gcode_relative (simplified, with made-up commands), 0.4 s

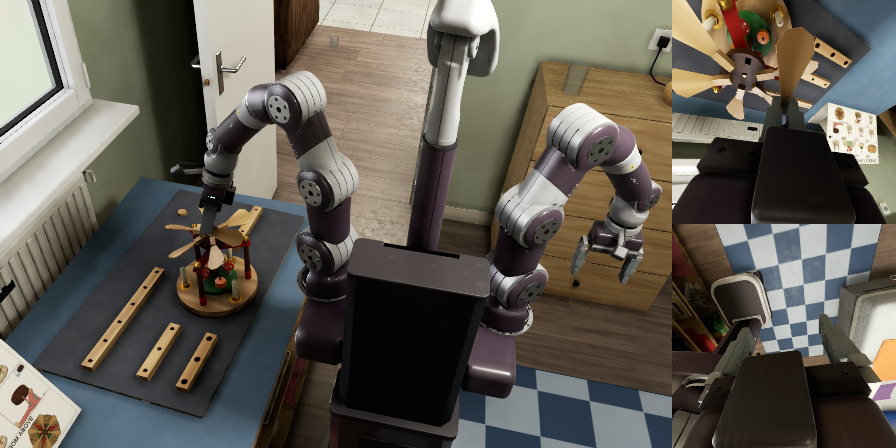R 213 -381 297, 0 0 -100, 0 -100 0, 94. L 143 517 280, -22 19 -96, -96 -24 17, 11. Base. Camera -796 49 1166, 75 13 -65, 21 -98 5

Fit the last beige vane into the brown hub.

T1 G91 G1 X0.5 Y0.3 Z0.1
T2 G91 G1 X48.8 Y-13.2 Z-32.4 A-3.0 B3.6 C-12.2 S0.0
